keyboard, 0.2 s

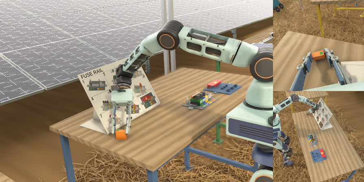R -120 600 1252, -11 73 -68, -99 0 16, 47. Base. Camera 1491, -3 32 95, 100 8 0

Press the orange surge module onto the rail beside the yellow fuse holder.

> d1 r6 w1 x9
